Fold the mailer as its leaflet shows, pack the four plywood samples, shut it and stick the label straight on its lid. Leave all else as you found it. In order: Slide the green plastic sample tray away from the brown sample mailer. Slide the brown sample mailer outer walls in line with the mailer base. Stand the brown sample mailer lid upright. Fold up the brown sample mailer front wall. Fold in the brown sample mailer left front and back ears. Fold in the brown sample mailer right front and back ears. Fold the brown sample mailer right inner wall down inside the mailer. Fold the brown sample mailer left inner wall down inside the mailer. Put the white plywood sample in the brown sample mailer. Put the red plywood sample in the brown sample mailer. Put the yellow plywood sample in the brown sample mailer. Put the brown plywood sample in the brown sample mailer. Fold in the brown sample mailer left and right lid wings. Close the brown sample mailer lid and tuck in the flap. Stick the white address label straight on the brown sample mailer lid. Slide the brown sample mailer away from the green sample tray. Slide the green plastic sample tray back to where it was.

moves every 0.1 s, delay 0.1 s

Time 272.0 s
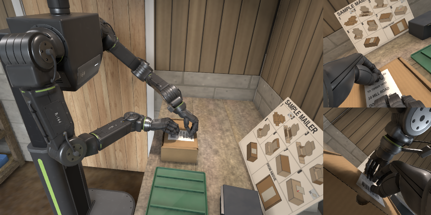C529 R516631437572569495569428494007t514532603i518552605m504552605r490551602l477554592e425608379 L534632433499596473400501509000t511452599i517463603m503460603r490461600l477456592e475586514

R493503500t498492502 L498503499
Rt498491502 L502503499e503497498
Rt498489503 L505503498
Rt498488503 L500503499
Rt498487503 L491503500
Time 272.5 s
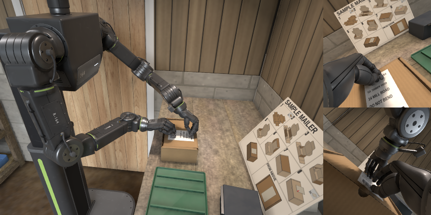C529 R513632437572569495569428494007t513532603i518552605m504552605r490551602l477554592e423608379 L534632433498596473400501508000t511452599i517463603m503460603r490462599l477456592e475585513

Rt498486502 L482503501
Rt498485502 L477504502
Rt498484503 L476504502
Rt498484503 L478504502500499501500
Rt498483503 L484504502
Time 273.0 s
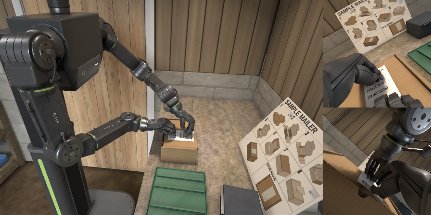C529 R513631437572569495569428494008t513531603i518552605m504552605r490551602l477554592e422608379 L529632433499596473400501509000t511452599i517463603m503459604r490460601l477456592e473586516

Rt498482503
Rt498481503
hold
Rt497480503
R499502500t497480503 L498502500
R498494499t497479503 L499494501
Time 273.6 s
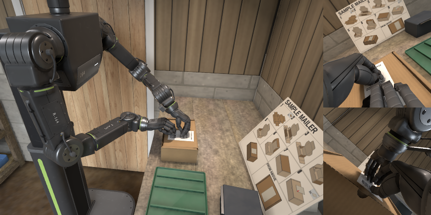C529 R513631437572569495569428494009t513530604i518552605m504552605r490551602l477554592e422608379 L525632434499596473400501508000t511452599i517463603m503459604r490460601l477456592e471587516

R497484497t497478502 L501484503
R495473490 L506471512e508486514
R493468484 L509466520
R494475485t501506500 L507473518
Rt502515499 L503486510
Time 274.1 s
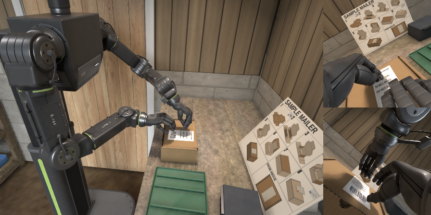C529 R512622434572570495570428494029t510510606i518552605m504552605r490551602l477554592e420608376 L527623438498596473400500508000t511452599i517463603m503459604r490458602l477456592e473583520

Rt502516498 L500496503
hold
R499499500
R499499497501500501500t500498500i500504500m500504500r500505500l500504500 L498499502t506478484i498516491r500499500
R501500485503500507500t500491500i500510500m500509500r500510500l500510500e501499488 L494492516501501497500t503494497i500502499m500496501r499488503l497491502
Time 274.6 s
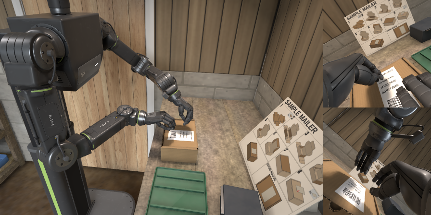C529 R512620432572569495569428494013t512526604i518552605m504552605r490552602l477554592e419607374 L528621440498596473400500508000t511452599i517463603m503459604r490458602l477456592e473581523

R504501470506500514500t500486500i500515500m500514500r500513501l500513500e501497478 L489484533502502494500t501530508i502473505m499472504r498470504l496476502
R506501459509500520500t500483500i500517500m500516500r500515501l500517500e503495471 L485478545503502492500t501551507i501456503m500455502r499461501l499460495
R506501457510500522500t500482500i500517500m500518500r500515501l500516498e505493468 L484476549503502491500t499554505i499455499m499461501r501465497
R505501457510500522500t500482500i500517500m500518500r500517500l500515496e509491467 L484476549504502491500t501538497i498471495m501480498
R506504458509500522500t501482499i500514500m500518500r500520499l499513495e513490468 L484477548504502492500i499487497m501490498l502493496
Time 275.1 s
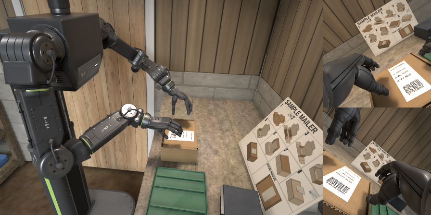C529 R514622419553585503584448488057t512505605i518575605m504574605r490573603l477576591e420606365 L523613455507597476401509510068t511499606i519418606m502418607r489415604l475417588e467575536

R508513466509500522500l499509496e516490474 L486479544503502492500r500497499
R510525475508499522500i500506499l500505497 L487483537502502494500
R512537485507499523500m500502500l500502499 L491489524502501496500
R512543491507498522500
R511539497505498519500
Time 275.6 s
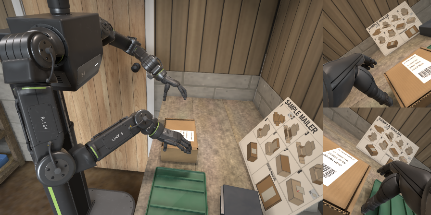C529 R518632408521597513597481485080t513490603i518588605m503589605r490590602l477587586e428602355 L517606472516597480403519513080t513511603i518410604m503411606r489410602l477414587e456561552

R508530502504498515500
R504520507502499510500 L499499499
R502513511502499506500
R501507518501500503500
R503503525
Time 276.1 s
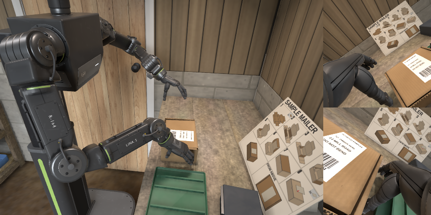C529 R520643410502598518599500487080t513490603i518588605m503589605r490590602l476588586e435602358 L517605472516597480403518513080t513511603i518410604m503411606r489410602l477414587e455561552

R504500533e514503524
R505499538
R505499539i500502499
R504499532
R501499511499500500500t501499500
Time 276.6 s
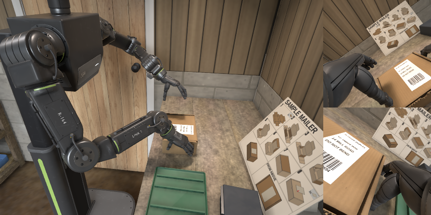C529 R522644425502598518599501487080t512490603i517588605m503589605r490590602l476588586e440603369 L517606472516597480403518513080t513511603i518410604m503411606r489410602l477413586e456561552

R497499486498500500500
R495499459496501500500t501500500
R493498442495501500500i500503499
R492498434494502501500t500501500e487492457
R492498432494502501500i500502499e486489456
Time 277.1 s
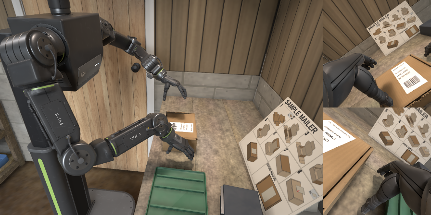C529 R521644413502599513599500486080t513489603i517588605m503589605r490590602l476588586e439603365 L517605472516597480403518513080t513511603i518410604m503411606r489410602l477413586e456561552

R492499432494502501500e486487457
R492499432494502501500e485485459
R493498433494502500500
R493498435494502500500
R494498449495501500500
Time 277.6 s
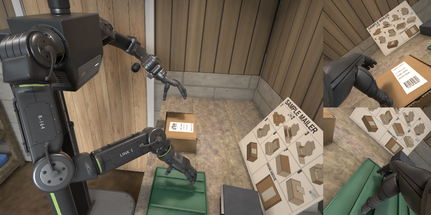C529 R520643384501600504599499483080t513490603i517586605m503589605r490590602l476588586e432597346 L517605472516597480403518513080t513511603i518410604m503411606r489410602l477413586e455561552

R495499466
R498499484
R499500494
hold
hold
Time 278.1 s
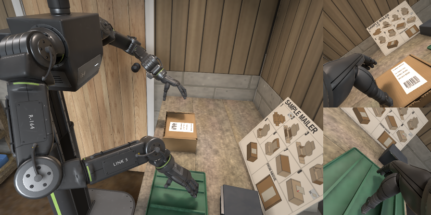C529 R519643372501600501598499483080t513490603i517586605m503589605r490590602l476588586e429593338 L517605472516597480403518513080t513511603i518410604m503411606r489410602l477413586e455561552

hold
hold
hold
R498499500
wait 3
R499511502
R500521505
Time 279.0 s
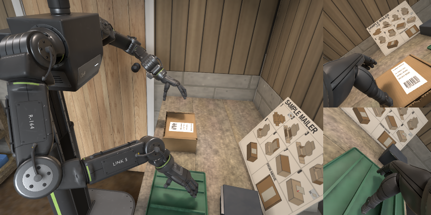C529 R519643372501600500598499483080t513490603i517586605m503589605r490590602l476588586e429593338 L517605472516597480403518513080t513511603i518410604m503411606r489410602l477413586e455561552

R500523507
R500516509
R501507514
R502502522
R503502532
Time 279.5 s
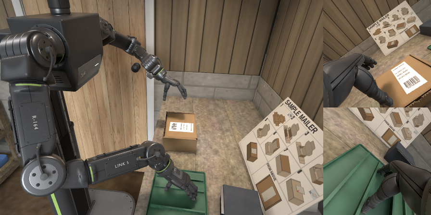C529 R519650375502600500598498482080t513490603i517586605m503590605r490590602l476588586e429595343 L517605472516597480403518513080t513511603i518410604m503411606r489410602l477413586e456561552

R505501539i501504499e514510524
R506501543500500501500t500499500e516510527
R506501544i501504499e516509528
R504501540t501499500m501498501e514508526
R503501533m501497501
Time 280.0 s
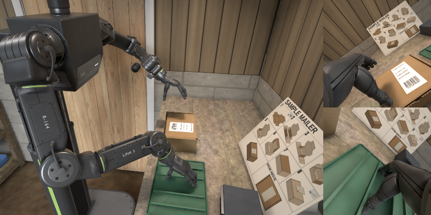C529 R521650391502600500598498482080t512490603i517590604m503591605r490590602l476588586e434600353 L517605472516597480403518513080t513511603i518410604m503411606r489410602l477413586e456561552

R502501521
R500498509
R498487498m501496501
R495472492501500499500
R487456490501499495500i501500500m500499500
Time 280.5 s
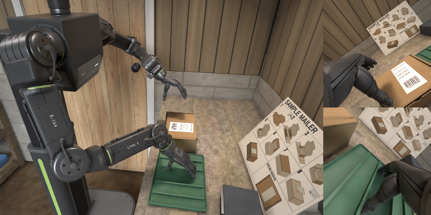C529 R522649399501600500598499482080t513489603i518589604m504589605r490590602l476588586e436601358 L517606472516597480403518513080t513511603i518410604m503411606r489410602l477413586e456561552

R478447493501498491500i500499500m499502500
R470442495502497488500
R467440497502497486500i500501500e473492473
R466438497502497486500i500503499e474490474
R468441498502497486500e477489477
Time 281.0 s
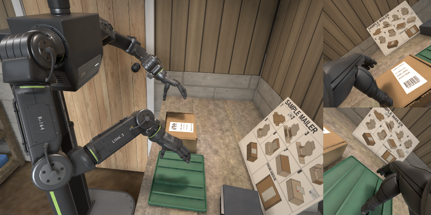C529 R513627396514599503598486485080t513489603i518586605m503589606r490590602l476588586e428599348 L517605472516597480403518513080t513511603i518410604m503411606r489410602l477413586e455561552

R477458499
R488479499501499495500
hold
hold
R499499500
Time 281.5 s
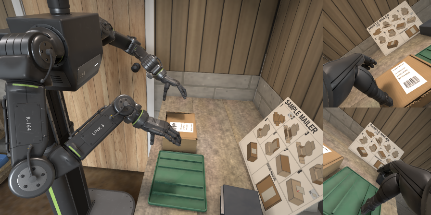C529 R505611395527596506596474487080t513489603i518589604m503590606r490590602l476588586e422596342 L517605472516597480403518513080t513511603i518410604m503411606r489410602l477413586e456561552

hold
hold
hold
hold
hold
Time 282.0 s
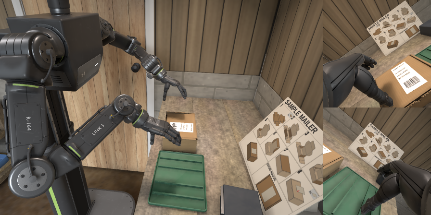C529 R505611395527596506596474487080t513489603i518589604m503590606r490590602l476588586e422596342 L517605472516597480403518513080t513511603i518410604m503411606r489410602l477413586e456561552

hold
hold
hold
hold
hold
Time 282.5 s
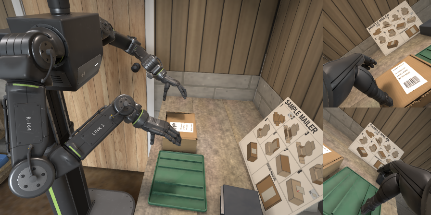C529 R505611395527596506596474487080t513489603i518589604m503590606r490590602l476588586e422596342 L517605472516597480403518513080t513511603i518410604m503411606r489410602l477413586e456561552

done
